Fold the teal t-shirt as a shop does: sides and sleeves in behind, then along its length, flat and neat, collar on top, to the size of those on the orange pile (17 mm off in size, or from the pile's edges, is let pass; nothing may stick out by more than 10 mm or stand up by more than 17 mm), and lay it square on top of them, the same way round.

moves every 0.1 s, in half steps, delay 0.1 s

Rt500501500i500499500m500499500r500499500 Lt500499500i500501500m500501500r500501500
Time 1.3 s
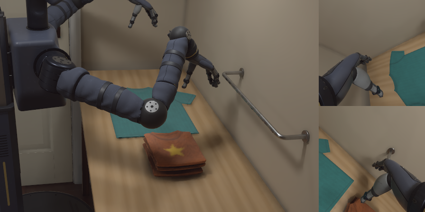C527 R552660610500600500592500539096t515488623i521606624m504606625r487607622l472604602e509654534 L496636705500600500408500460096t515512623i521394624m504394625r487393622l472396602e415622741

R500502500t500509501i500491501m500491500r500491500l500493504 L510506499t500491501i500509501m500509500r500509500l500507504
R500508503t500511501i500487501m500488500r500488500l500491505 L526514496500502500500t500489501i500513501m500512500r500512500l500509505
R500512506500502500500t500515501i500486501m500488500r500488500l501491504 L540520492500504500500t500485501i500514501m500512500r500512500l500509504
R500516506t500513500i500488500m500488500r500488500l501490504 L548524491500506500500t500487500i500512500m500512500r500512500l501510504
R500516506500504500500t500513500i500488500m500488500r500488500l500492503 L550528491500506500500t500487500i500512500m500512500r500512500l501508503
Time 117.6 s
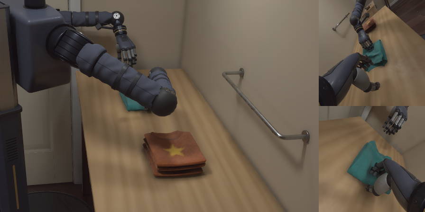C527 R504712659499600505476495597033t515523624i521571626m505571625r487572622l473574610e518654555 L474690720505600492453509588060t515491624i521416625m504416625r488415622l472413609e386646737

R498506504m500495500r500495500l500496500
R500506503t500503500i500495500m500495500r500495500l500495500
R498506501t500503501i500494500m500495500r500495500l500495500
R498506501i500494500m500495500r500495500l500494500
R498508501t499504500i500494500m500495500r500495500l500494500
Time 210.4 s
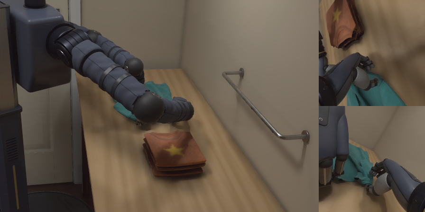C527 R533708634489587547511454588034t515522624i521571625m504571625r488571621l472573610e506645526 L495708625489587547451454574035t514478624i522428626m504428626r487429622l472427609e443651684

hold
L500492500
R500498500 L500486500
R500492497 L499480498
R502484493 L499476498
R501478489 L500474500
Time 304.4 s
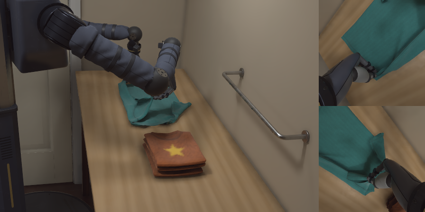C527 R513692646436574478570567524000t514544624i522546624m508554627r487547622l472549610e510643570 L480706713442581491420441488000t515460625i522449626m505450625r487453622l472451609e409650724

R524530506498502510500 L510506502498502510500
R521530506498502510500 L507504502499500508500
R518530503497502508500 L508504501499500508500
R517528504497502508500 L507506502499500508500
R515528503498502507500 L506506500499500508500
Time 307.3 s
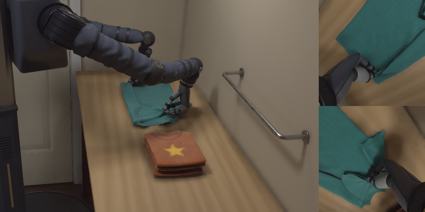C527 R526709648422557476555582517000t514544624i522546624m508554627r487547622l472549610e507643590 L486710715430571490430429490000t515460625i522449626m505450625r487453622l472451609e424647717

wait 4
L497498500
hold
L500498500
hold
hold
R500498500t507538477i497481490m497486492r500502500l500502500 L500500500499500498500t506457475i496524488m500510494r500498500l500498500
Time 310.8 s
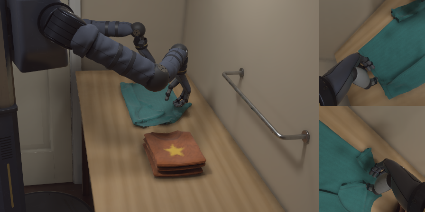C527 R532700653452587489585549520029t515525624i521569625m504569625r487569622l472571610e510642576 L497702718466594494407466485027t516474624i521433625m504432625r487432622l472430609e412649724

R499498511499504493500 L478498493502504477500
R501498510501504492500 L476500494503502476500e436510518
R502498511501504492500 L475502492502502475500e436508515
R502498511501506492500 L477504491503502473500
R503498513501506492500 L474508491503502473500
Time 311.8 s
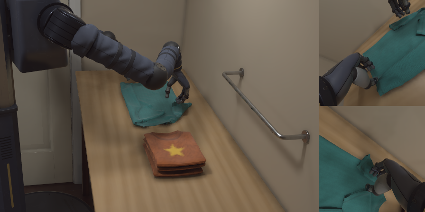C527 R533700660466594494593534511033t515523624i521571625m504571625r487571622l472573610e509643580 L486705714511599501401511489027t516474624i521433625m504432625r487432622l472430609e379655727

R503504513501506489500 L486512493503502485500
R502504511501506489500 L493514495501502492500
R502506511502506490500 L501516502
R502506511502506490500 L507516502
R503506513499506490500 L510514502
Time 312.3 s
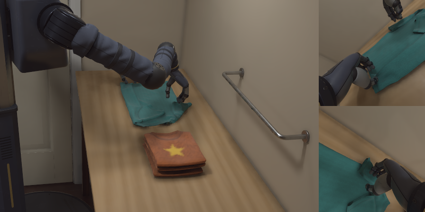C527 R534702664475597497597525507033t515523624i521571625m504571625r487571622l472573610e508644583 L485709714520598502403520491027t515474624i521433625m504432625r487432622l472430609e372657725

R502506511499506490500 L513510502
R502506511501506489500 L515508503
R501508510502506490500 L517504504
R502508509502506490500 L517500504
R502508506501506492500 L520498504
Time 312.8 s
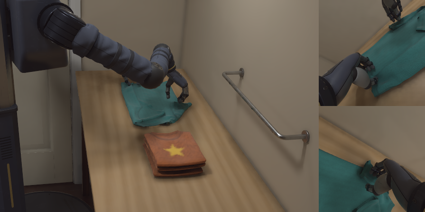C527 R535704667484599499599516501033t515523624i521571625m504571625r487571622l472573610e507645586 L488711715520598502402520491027t516474624i521433625m504432625r487432622l472430609e376658724

R501508507501504492500 L518500503
R501508507501504492500e498498510 L517502504
R501508507501504492500 L517500504
R502506506500504494500 L520500504
R501506504502504496500 L518500503
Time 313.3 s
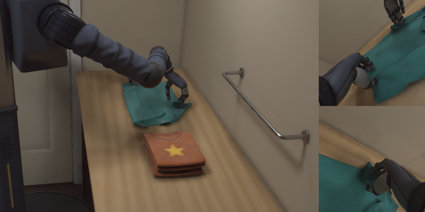C527 R536706669492600500600508497033t515523624i521571625m504571625r487571622l472573610e506645589 L493711716520598502402520491027t516474624i521433625m504432625r487432622l472430609e381658724

R500504503500502497500 L518500506
L517500504
hold
L503500500r500502500l500503500
Lt500494499i500503499m500501500r500505500l500505500
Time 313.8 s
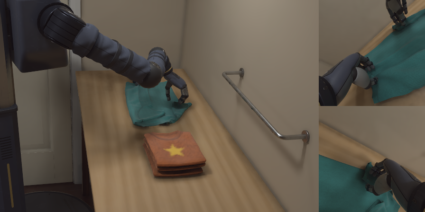C527 R536707669493600500600507496033t515523624i521571625m504571625r487571622l472573610e505646590 L497711716520598502402520491027t516474624i521433625m504432625r487432622l472430609e385659724

Lt500489498i500506499m500503500
L503498500t501486497i500507498m500503499
L508494503t501491498i500505499m500503499r500502500l500502500
L515488505t500498500i500502500m500502500r500503500l500503500
L522486507500502503500t499504501i500499501
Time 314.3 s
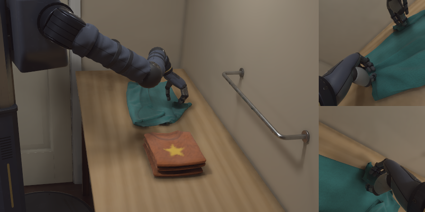C527 R536707669493600500600507496033t515523624i521571625m504571625r487571622l472573610e505646590 L498711717520598502403520491010t516462621i521439624m504435624r487437622l472435609e385659724

L525488508500504506500t499512503i500493502m500497501r500494500l501494500
L529486509500504506500
L525490508500502506500
Ll500498500
L503498500
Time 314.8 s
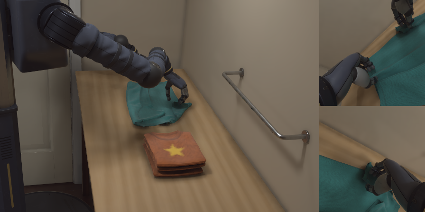C527 R536707669493600500600507496033t515523624i521571625m504571625r487571622l472573610e505646590 L505707719516599501401516493025t515473624i521433626m504433625r487432622l473431609e393656725

hold
L500500500
hold
L499500498t500505500i500495500m500495500r500495500l500495500
L499496498500498503500t500514500i500486500m500486500r500488500l500487500
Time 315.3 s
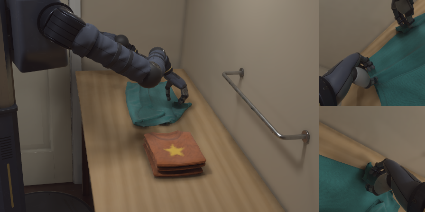C527 R536707669493600500600507496033t515523624i521571625m504571625r487571622l472573610e505646590 L505707719516599501402516493026t515473624i521433626m504433625r487432622l473430609e394656725

L497494500500496506500t500521500i500480500m500481500r501484500l500482500
L497494500500496506500m500484500r501486500
L496496498500496506500r500489499
L496496498499494508500
L497498497499494508500
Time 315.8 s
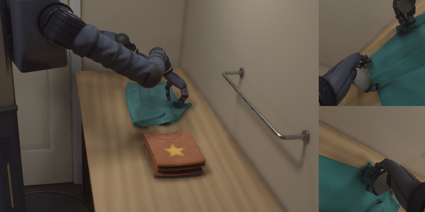C527 R536707669493600500600507496033t515523624i521571625m504571625r487571622l472573610e505646590 L504706719511599501401511490067t515494624i521413626m504413625r488413622l473412609e395655725

L497502497499494508500
L495504497499494508500
L496504498498494507500
L497506497498494507500
L497506500500496506500
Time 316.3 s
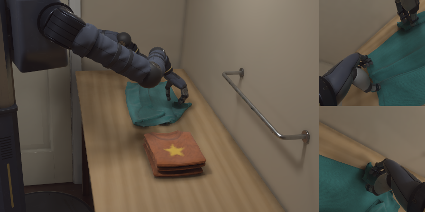C527 R536707669493600500600507496033t515523624i521571625m504571625r487571622l472573610e505646590 L502707718504600500401504484068t515495624i521412626m504412625r487411621l473412609e397655724

L499506498501498504500
L497504500500498503500
L499500498
hold
hold
L500500500
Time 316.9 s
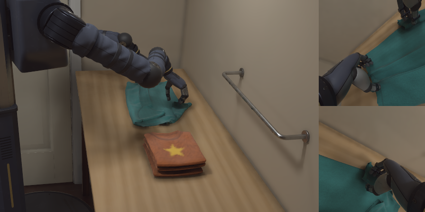C527 R536707669493600500600507496033t515523624i521571625m504571625r487571622l472573610e505646590 L502708718501600500402501482068t515495624i521412626m504412625r487411621l473412609e398656724

L500504500
L500508500
L500510500
L500510500
L500510500
L499510498
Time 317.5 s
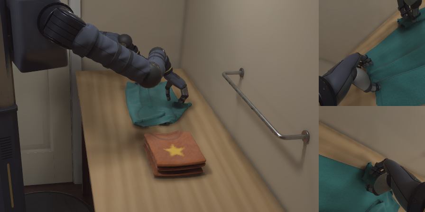C527 R536707669493600500600507496033t515523624i521571625m504571625r487571622l472573610e505646590 L502710718501600500402501482068t515495624i521412626m504412625r487411621l473412609e398656723

L499510498
L500510500
L500510500
L500510500
hold
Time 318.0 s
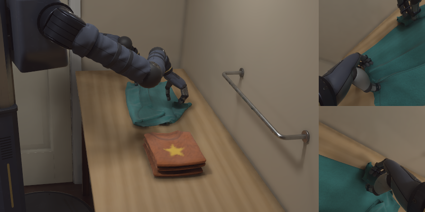C527 R536707669493600500600507496033t515523624i521571625m504571625r487571622l472573610e505646590 L502713718501600500402501482068t515495624i521412626m504412625r487411621l473412609e398657722

Lt500499500
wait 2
Lt500505500i500493500m500494500r500494500l500495499
L496506498t500515499i500485499m500485500r500487500l500489496
L493506498t500521497i500486499m500482500r500484500l500487495
L489506499t501519495l500489495
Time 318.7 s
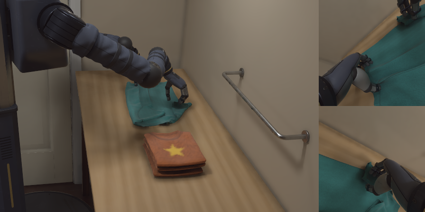C527 R536707669493600500600507496033t515523624i521571625m504571625r487571622l472573610e505646590 L502713718501600500402501482079t515500624i521405626m504406625r487405621l472407608e398657722

L490506501t501513495i500495499r500494500
L492506499t501506497m500496500
L492504499t501501499
L492504499t500496502
L493506501t500493503
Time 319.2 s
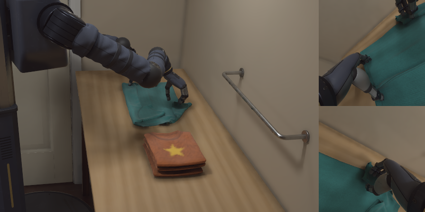C527 R536707669493600500600507496033t515523624i521571625m504571625r487571622l472573610e505646590 L500713717501600500402502482096t516519619i521394624m504392625r487393621l472396602e396658723

L492506499t500491504
L490506501t500491503m499502500
L490508501t500491503
L492508499t500492502m499503500
Lt500493502
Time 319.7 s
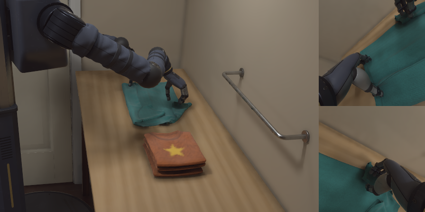C527 R536707669493600500600507496033t515523624i521571625m504571625r487571622l472573610e505646590 L498713717501600500402501482096t516512623i521394624m504392625r487393621l472396602e394658723

Lt500494501
hold
L498508501m501502501
Lt500496501
Lt499498500m501503501
Lt499499500
hold
Lt499498500
hold
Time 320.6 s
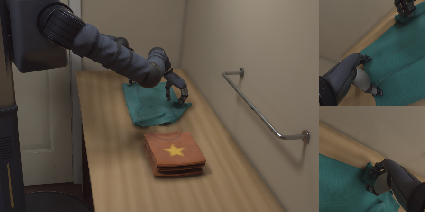C527 R536707669493600500600507496033t515523624i521571625m504571625r487571622l472573610e505646590 L498713717501600500402501482096t516510623i521394624m504393625r487393622l472396602e394658723

hold
hold
hold
hold
hold
hold
hold
hold
Lm501503500
hold
hold
Lm500502501
hold
hold
Lm500501501
hold
hold
hold
Lm499500500
hold
hold
hold
hold
hold
hold
hold
Lm500500499
hold
Lm500499500
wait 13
Lt500498500
hold
hold
hold
hold
hold
hold
hold
hold
Lt501498501
Lm500500501
hold
hold
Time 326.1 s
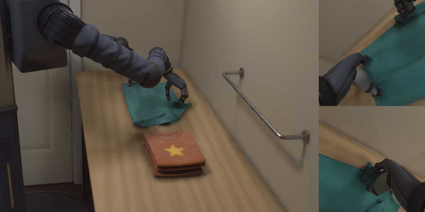C527 R536707669493600500600507496033t515523624i521571625m504571625r487571622l472573610e505646590 L498713717501600500402501482096t516510623i521394624m504394626r487393621l472396602e394658723

hold
hold
hold
Lt500498500m500500499
hold
hold
Lt500498501
hold
hold
hold
Lm499501501
hold
hold
hold
Lt500498500
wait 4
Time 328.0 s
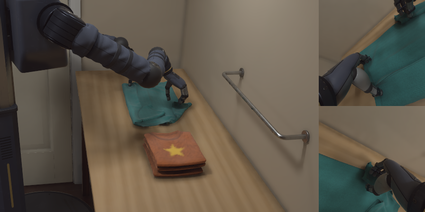C527 R536707669493600500600507496033t515523624i521571625m504571625r487571622l472573610e505646590 L498713717501600500402501482096t515510622i521394624m504394626r487393621l472396602e394658723

Lm500501500
hold
hold
hold
hold
hold
Lm500500501
hold
hold
hold
hold
hold
Lm500500499
hold
hold
hold
hold
hold
Lm500501501
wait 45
Lm499501500
hold
hold
hold
hold
hold
Lm500501501
hold
hold
hold
Lm500501500
hold
hold
hold
hold
hold
hold
hold
hold
hold
hold
hold
hold
L496508501
L494508500
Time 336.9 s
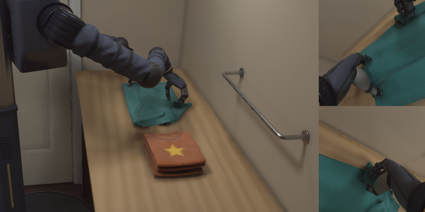C527 R536707669493600500600507496033t515523624i521571625m504571625r487571622l472573610e505646590 L498713717501600500402501482096t515510622i521394624m504394625r487393622l472396602e394658723

L492508499
L492508499
L490508501
L489508499m501501500
hold
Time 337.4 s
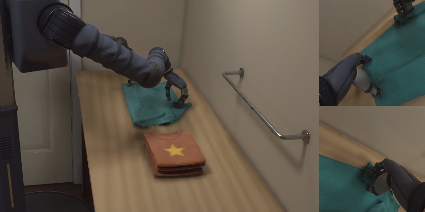C527 R536707669493600500600507496033t515523624i521571625m504571625r487571622l472573610e505646590 L496713717501600500402501482096t515508623i521394624m504393625r487393621l472396602e393658723

hold
hold
Lm500501501
Lt501500500
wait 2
R500504500
R500506500500502497500 Lt502500501m499502500
R501508502
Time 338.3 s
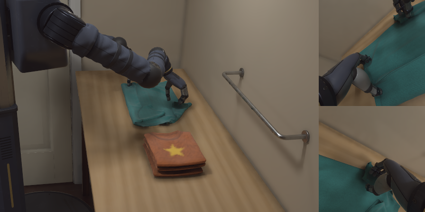C527 R536707669493600500600507496033t515523624i521571625m504571625r487571622l472573610e505646590 L496713717501600500402501482096t515507623i521394624m504393626r487393622l472396602e392658723

R501508502500502497500
R502510499499502496500 Lt502501500
R502512499499502496500
R500512500499502496500
R500510500
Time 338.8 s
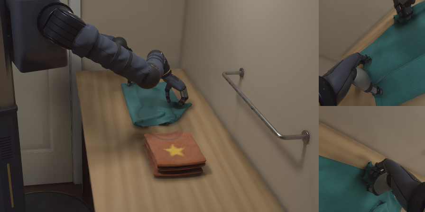C527 R536709669497600500600503494033t515523624i521571625m504571625r487571622l472573610e504647591 L496713717501600500402501482096t516507624i521394624m504394625r487393622l472396602e392658723

R500510500500502497500 Lm500501500
R501510502500502497500 Lm501500500
R501508502500502497500
R501506502500502497500
R500504500
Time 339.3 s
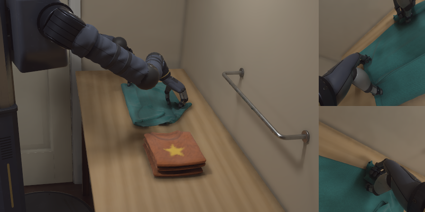C527 R536712669499600500600501492033t515523624i521571625m504571625r487571622l472573610e503648591 L496713717501600500402501482096t516508623i521394624m504394625r487393622l472396602e392658723

R500502500
hold
Lm499500500
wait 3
Rt500501500m500499500r500498500
R503500500t500506500i500496500m500495500r500494500l500495500
R506500500
R507500499i500496500m500495500r500494500l501495500
R506502500t500504500i500496500m500495500r500494500l501494500 Lm501500500
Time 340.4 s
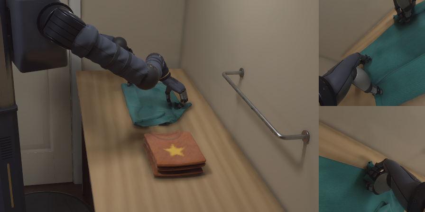C527 R537712669500600500600500492026t515527624i521568625m504567625r487566622l472569610e503648592 L496713717501600500402501482096t516508623i521394624m504394625r487393621l472396602e392658723

R507502499t500504500i500496500m500495500r500494500l500494500
R507500502t500504500i500496500m500495500r500494500l500494500
R508500501t500504500i500496500m500495500r500494499l500494500 Lt501501499
R506500500t500504500i500496500m500495500r500494499l500494500
R507500499t500504500i500496500m500495500r500494500l500494499
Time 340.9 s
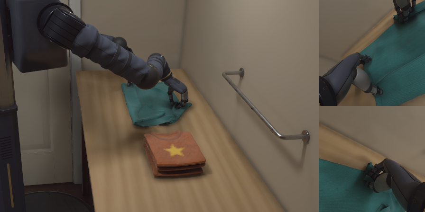C527 R539712669500600500600500492014t515533624i521562625m504560625r487558622l472561610e503648592 L496713717501600500402501482096t516508623i521394624m504394625r487393622l472396602e392658723

R507502499t500505500i500496500m500495500r501495500l500494499 Lm500500501
R507502499t500505500i500496500m500495500r501495500l500494500
R506500500t500505500i500496500m500495500r500494500
Rt500505500i500496500m500495500r500496500l500495500 Lt501500500
Rt500506500i500495500m500494500
